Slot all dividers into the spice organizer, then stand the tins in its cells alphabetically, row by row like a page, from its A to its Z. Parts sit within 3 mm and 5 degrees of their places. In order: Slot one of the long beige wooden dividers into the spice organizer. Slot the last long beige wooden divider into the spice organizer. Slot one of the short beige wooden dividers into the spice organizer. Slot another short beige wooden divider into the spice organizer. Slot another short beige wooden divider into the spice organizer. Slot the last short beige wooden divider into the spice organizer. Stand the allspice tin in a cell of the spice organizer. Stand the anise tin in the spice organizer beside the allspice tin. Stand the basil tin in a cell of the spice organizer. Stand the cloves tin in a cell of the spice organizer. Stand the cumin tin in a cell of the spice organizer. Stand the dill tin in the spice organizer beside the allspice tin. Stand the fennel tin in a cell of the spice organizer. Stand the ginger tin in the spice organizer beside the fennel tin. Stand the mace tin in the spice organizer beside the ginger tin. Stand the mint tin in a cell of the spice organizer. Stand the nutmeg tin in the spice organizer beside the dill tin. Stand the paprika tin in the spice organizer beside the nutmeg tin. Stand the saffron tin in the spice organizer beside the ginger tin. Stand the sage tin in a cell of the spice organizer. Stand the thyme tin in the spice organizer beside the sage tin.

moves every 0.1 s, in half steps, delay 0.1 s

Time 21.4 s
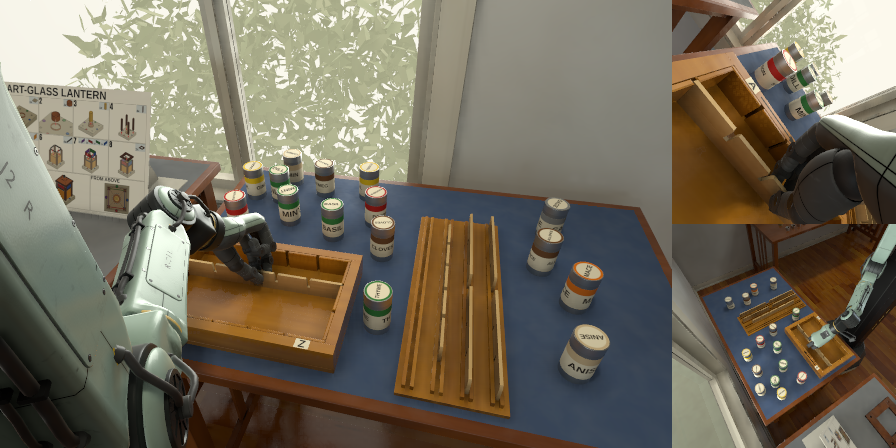C537 R456639395535594496521497598003t519544649i531567650m509566650r486551567e455569285

Rt500499500i500501500m500501500
Rt500497500i500503500m500503500
Rt500495500i500505500m500506500r500499503
Rt500496500r500497507
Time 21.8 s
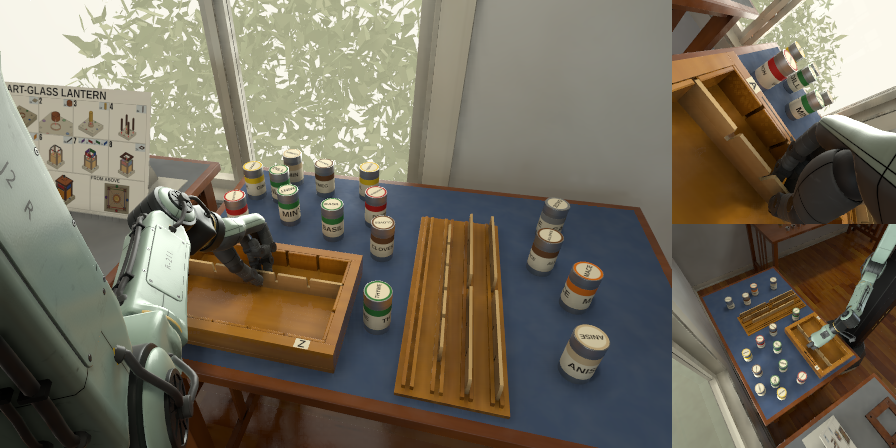C537 R456639395535594496521497598007t519542649i531569650m509569650r486551567e455569285

Rt500498500r500497508
R500494500r500498507
R500482500r500500505
R501462499499496499500r500500504
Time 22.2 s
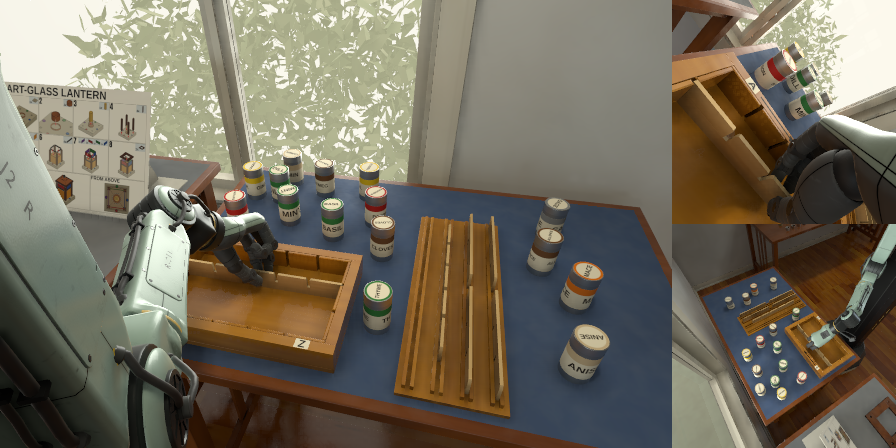C537 R456638395535594496521497598014t519539649i531572650m509573650r486548577e455569285

R507440498499492499500
R518432498499484501500
R537438496499474501500
R549452495500466500500
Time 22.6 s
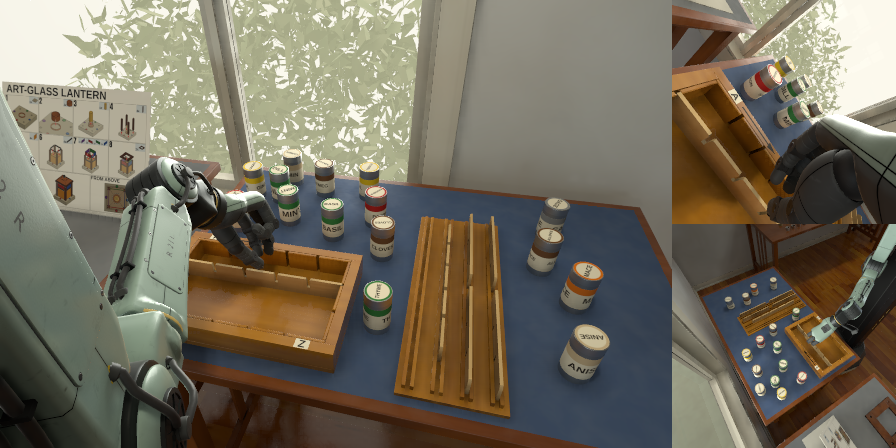C537 R459625395535594498511498599014t519539649i531572650m509573650r486548580e456569282

R558472494500466500500
R562486496499468499500
R562494496499470499500
R561500494500470500500
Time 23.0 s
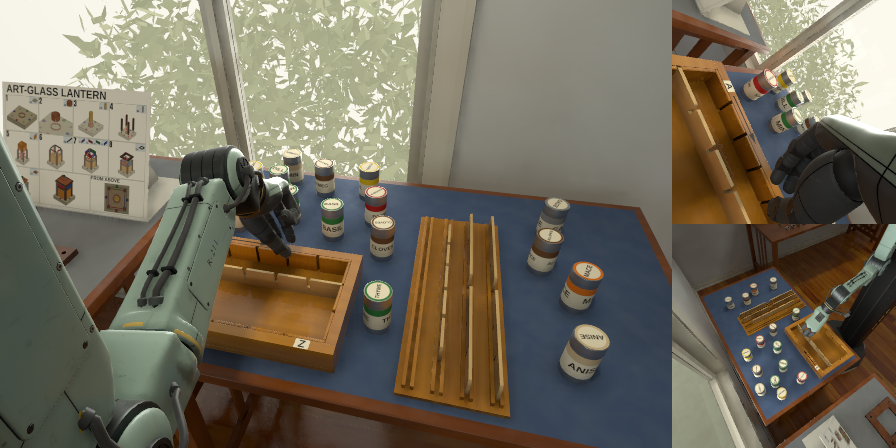C537 R472620394534594507486498599014t519539649i531572650m509573650r486548580e455569275

R561504494501470499500
R561504494500470497500
R562504496499470499500
R565504496499468499500
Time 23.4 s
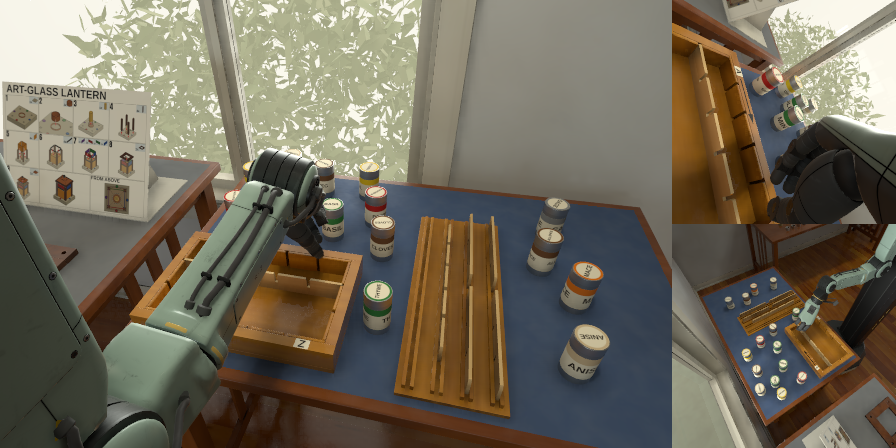C537 R485620393532594514463498593014t519539649i531572650m509573650r486548580e453569277

R571504496499466499500
R573504495499464499500
R576506495499462499500
R576506495499462499500
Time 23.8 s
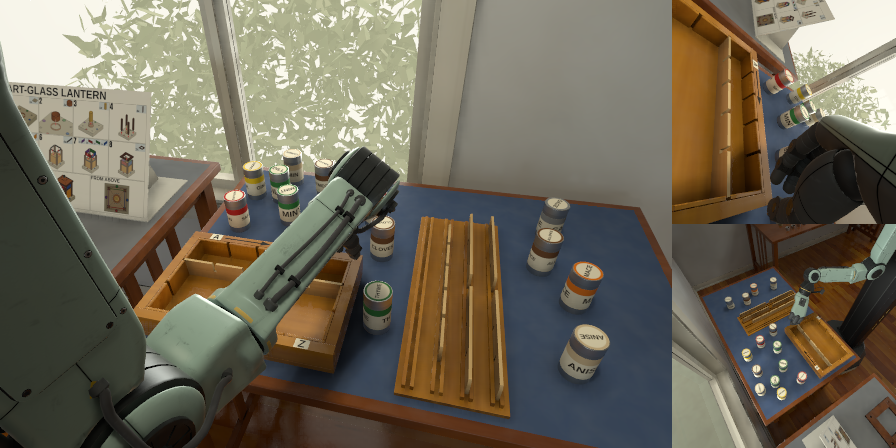C537 R501621392527594522440498580014t519539649i531572650m509573650r486548580e457569286

R578506494499462499500
R578508494499464499500
R576508495499464499500
R576508495499462499500
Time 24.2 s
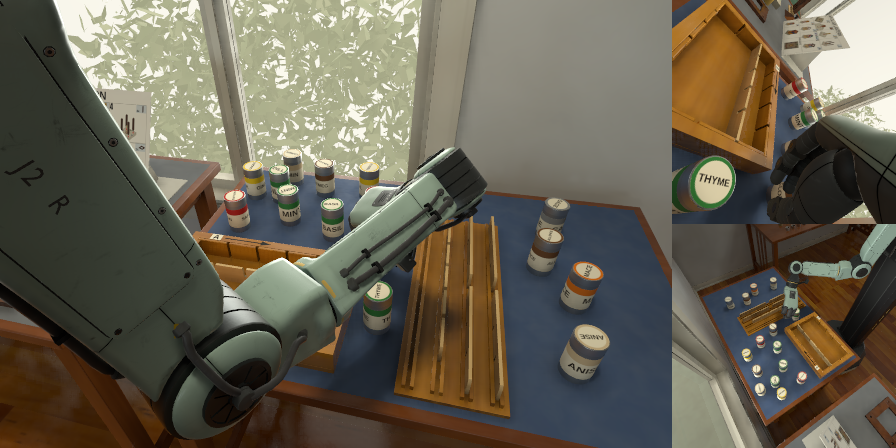C537 R517623391520593530420499560014t519539649i531572650m509573650r486548580e470567299

R576508495497462500500
R573510495497466500500
R569512497499468499500
R562516496499474499500
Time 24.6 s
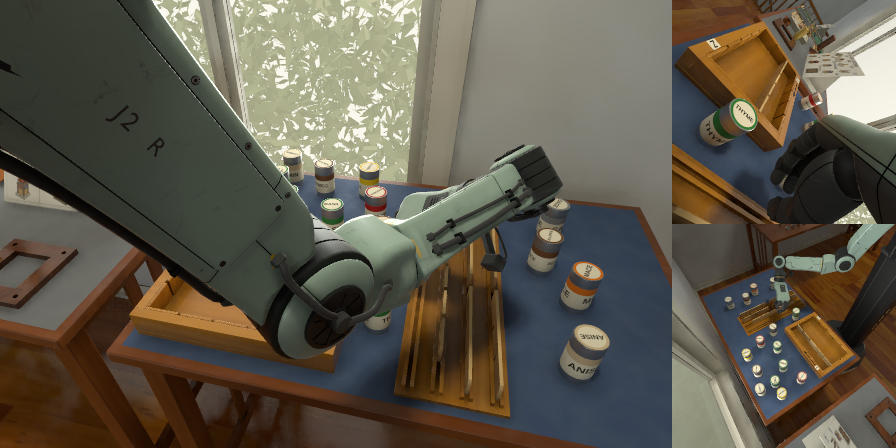C537 R533625390511593534406499535014t519539649i531572650m509573650r486548580e488560311

R555520497499482499500
R538526498499490499500
R517528500
R501520499
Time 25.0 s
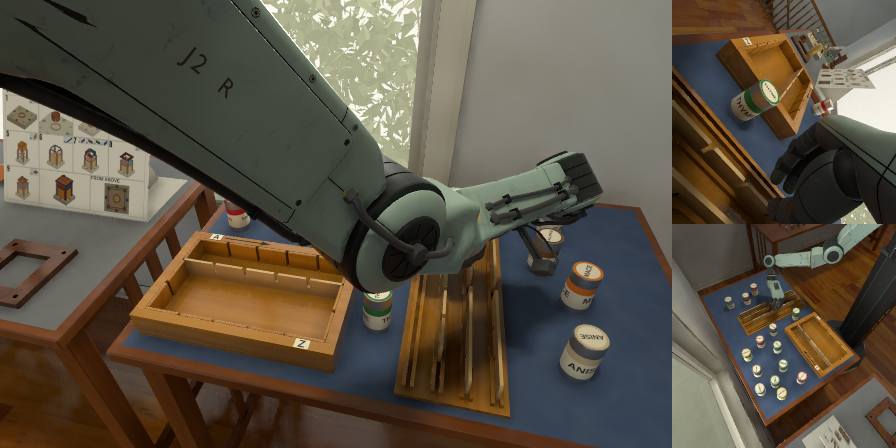C537 R544630390507594535403499523014t519539649i531572650m509573650r486548580e503550319

R499508499
hold
hold
hold
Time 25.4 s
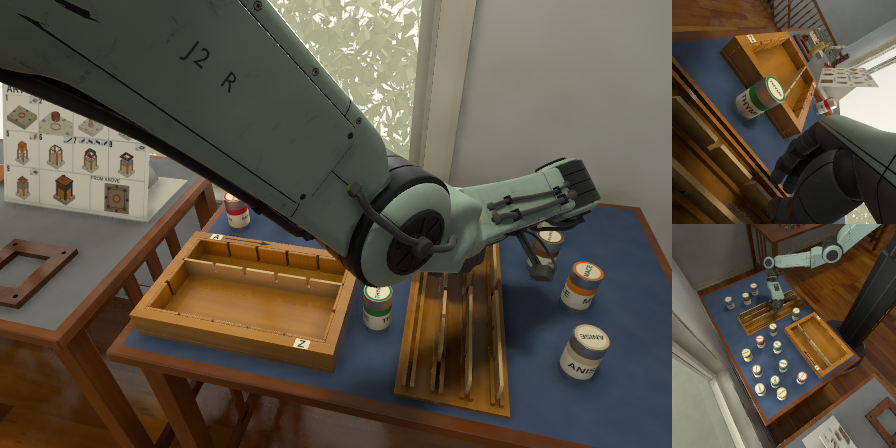C537 R544632390508594534403500523014t519539649i531572650m509573650r486548580e505549320

R500510500
R500520500
R500528500
R500530500t500502500i500498500m499497500
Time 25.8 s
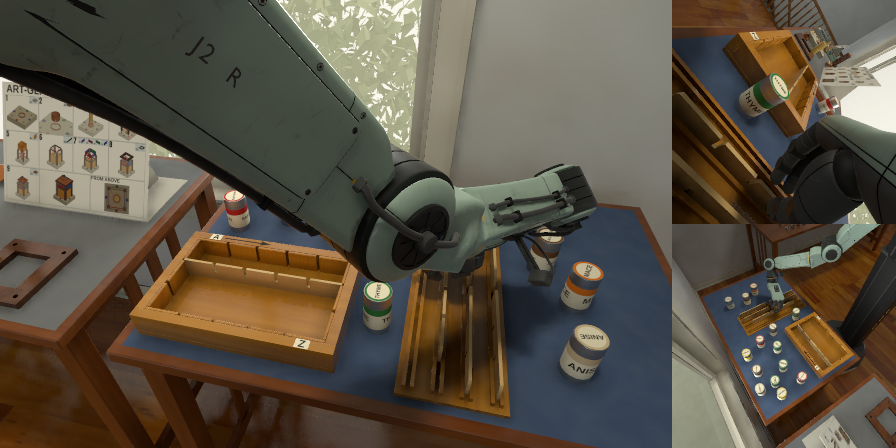C537 R544635390508594534403500523014t519539649i531572650m509573650r486548580e505548320

R500524500t500506500i500495500m499494500
R501514501i500495500
R500508500t500505500i500495500m500494500
Rt500505500i500495500m500494500
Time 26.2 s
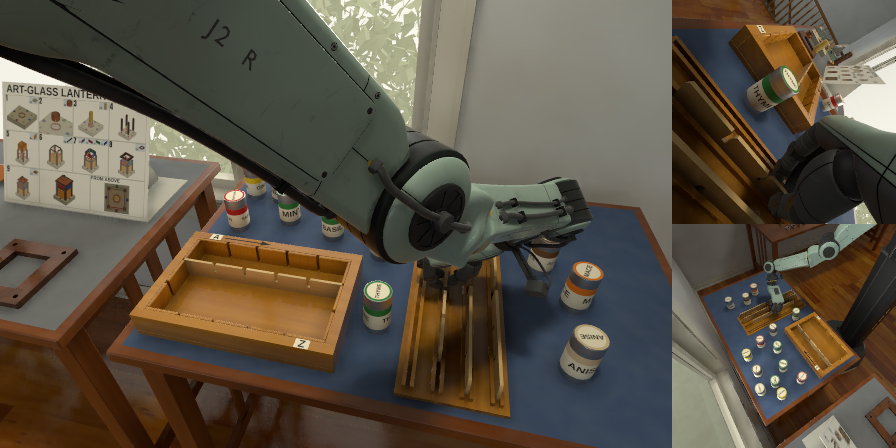C537 R544640390508594534403500524004t519544649i531568650m508568650r486548580e508545323

Rt500500499i500494500m500499500
Rt501505498i499499499m500498498r500500499
Rt501509497i499498498m500497497r500501497
Rt501513496i499498498m500496497r500500496
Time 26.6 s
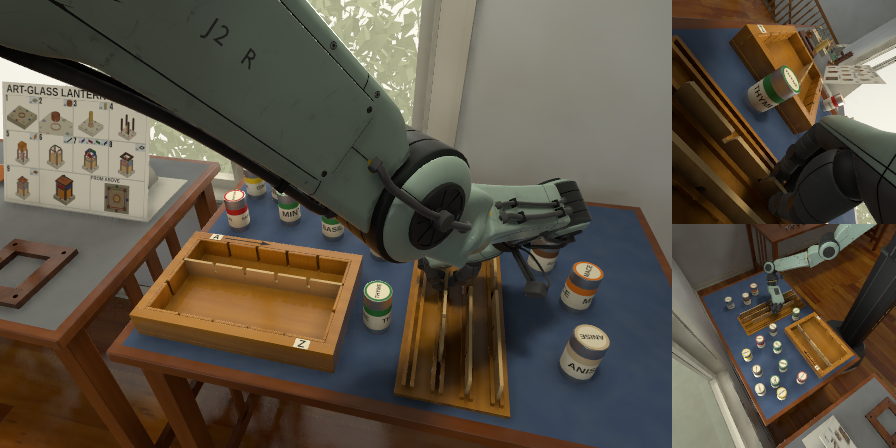C537 R544640390508594534403500524002t519544649i531565651m508566650r486548580e509545323

R500496500t501511497i499496498
R500486500r500500497
R499476501t501509497i499495498m499495498r500500497
R496462502500504500500r500500497
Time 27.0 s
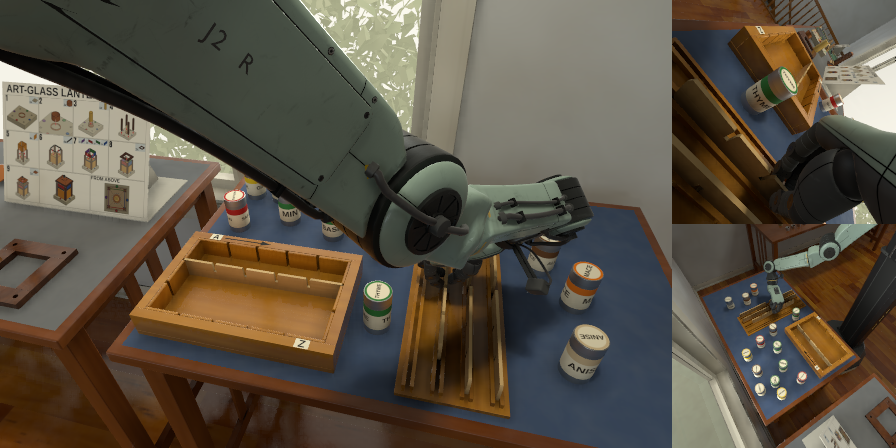C537 R544638390508594534403500524001t519546648i531566650m508566650r486548575e508546322

R496448502500508500500r500501497
R489444500500512500500r500501497
R482444505500518500500
R476446505501524501500m500495498r500501497
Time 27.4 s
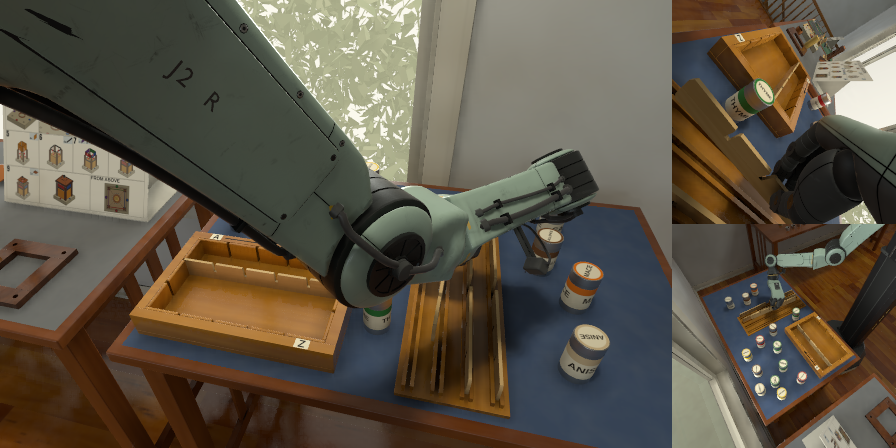C537 R542627390511594533405500531001t519546648i531566650m508566650r486549571e501553317

R469450506501526501500
R456452508501528501500
R445454511501532501500r500502499
R431462512501534501500
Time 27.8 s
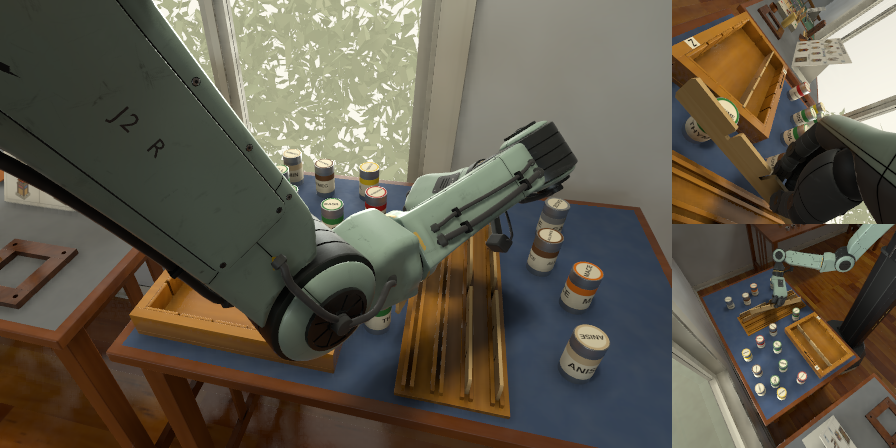C537 R535615392517594531413500550001t519546648i531566650m508566650r486550568e489560310

R424472510503536503500
R418482508503536503500
R417490506501534501500
R418496505501534501500
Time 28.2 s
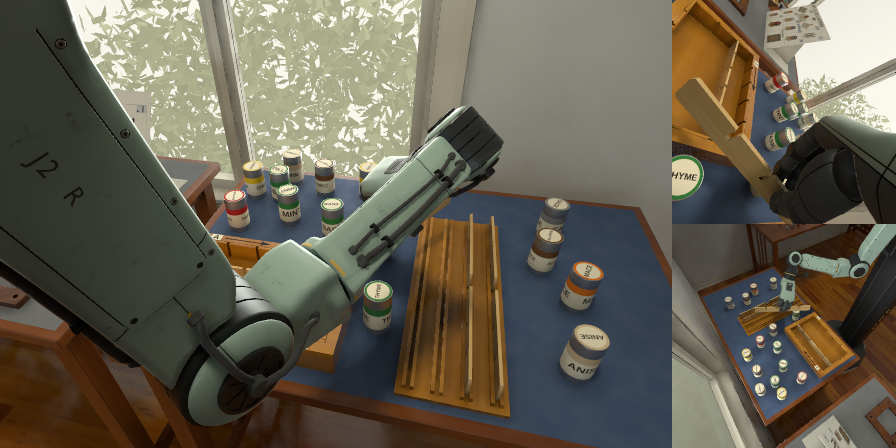C537 R518610394524594526430498571001t519546648i531566650m508566650r486552568e472567301

R419498500503536503500
R418500496503536503500
R418502493503534500500
R419504492503534500500
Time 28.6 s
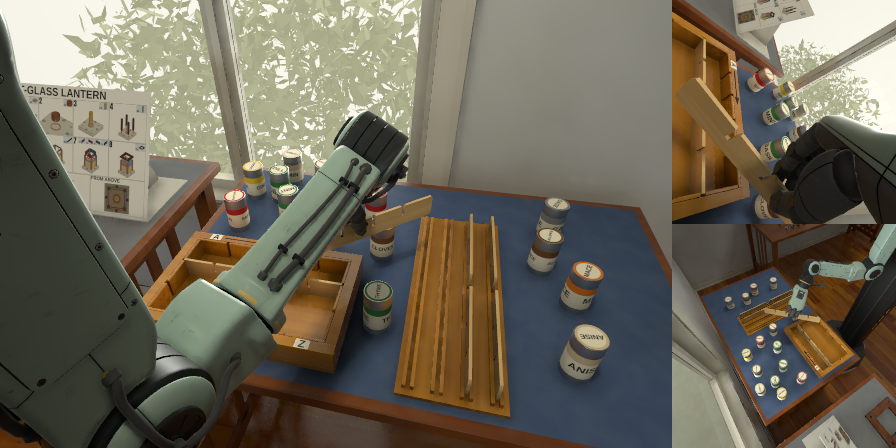C537 R500610393529594519452497588001t519546648i531566650m508566650r486552568e458569288

R422504489503534500500
R426504488503532503500
R432506487503530503500
R433508486501530501500
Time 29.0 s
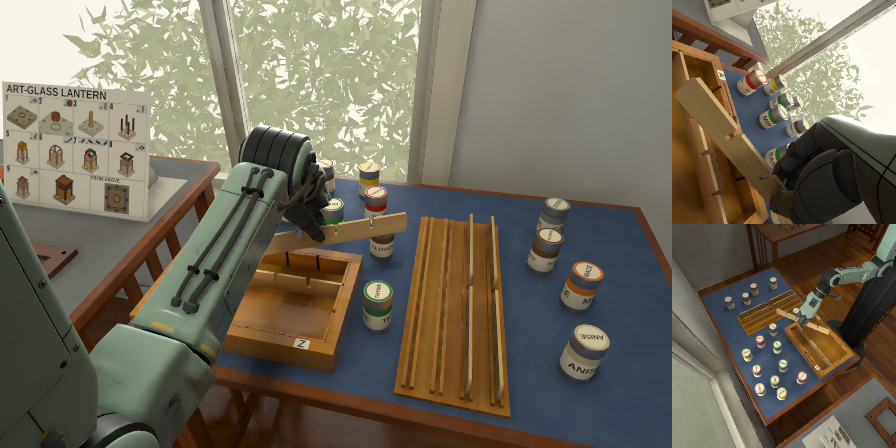C537 R485610391533593513473496596001t519546648i531566650m508566650r486552568e452569275

R435508485501530501500
R437510482503530500500
R437514479503528500500
R436518477501528501500
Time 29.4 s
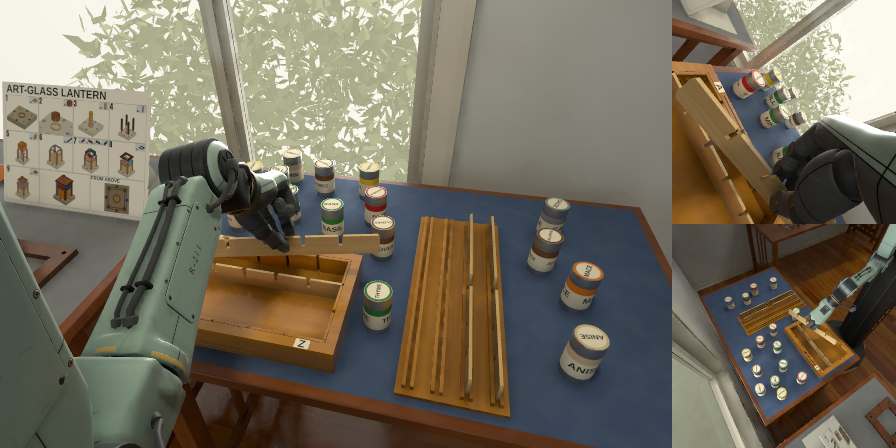C537 R469613386536593506498494600001t519546648i531566650m508566650r486552568e455568268

R436522477501530501500
R440530476501530501500
R453540480501522501500
R467544485499514501500
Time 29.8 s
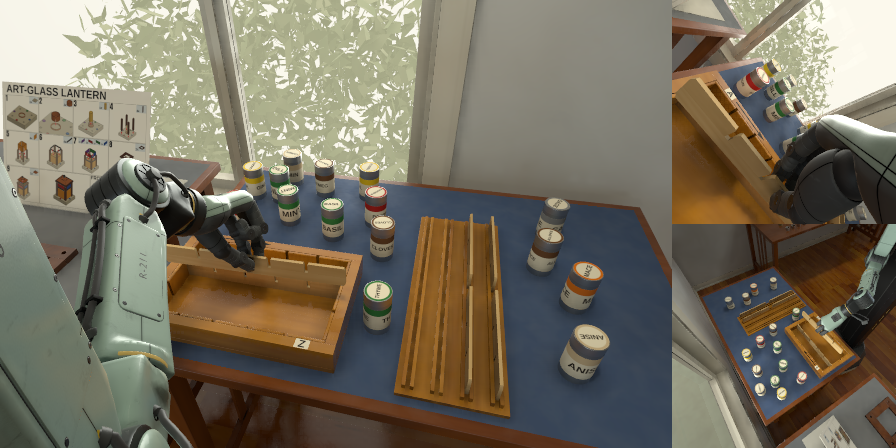C537 R457617382536593501517493598001t519546648i531566650m508566650r486552568e460568268

R483538492499506501500
R494528497
R499516499
hold
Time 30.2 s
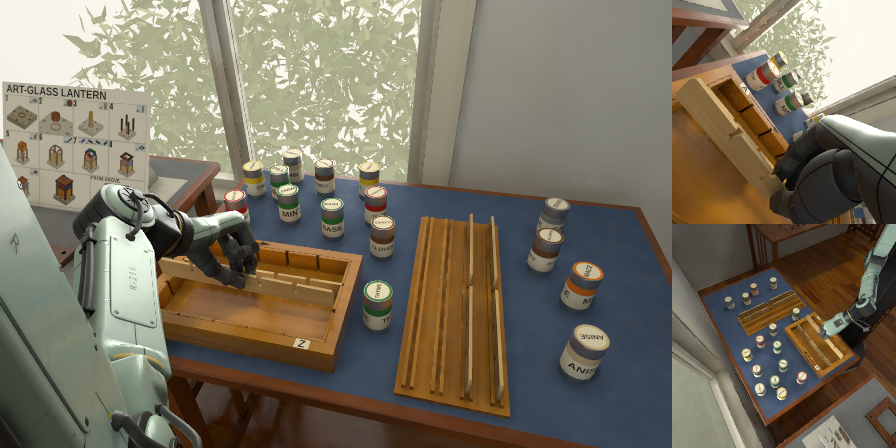C537 R452626379536593498523493597001t519546648i531566650m508566650r486552568e461568270

hold
hold
R500504500496498499500
R501510501491498497500
R500510503
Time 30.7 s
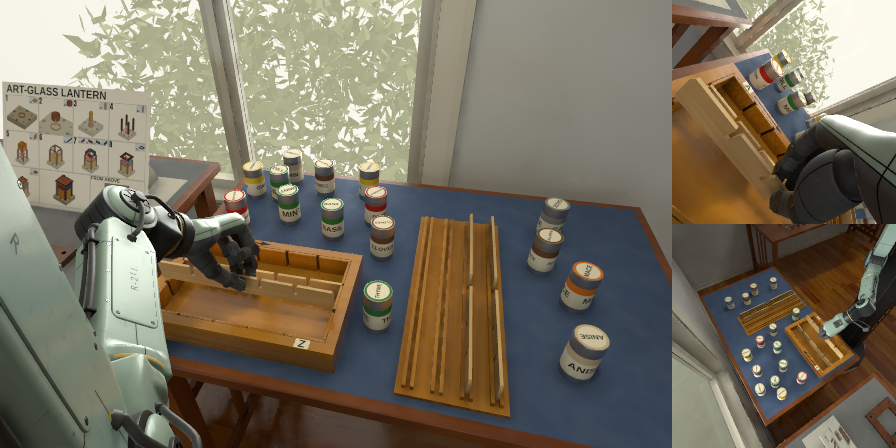C537 R452627379537593497522495597001t519546648i531566650m508566650r486552568e461568270

R499508501
R499508499
R501508499
R501510499
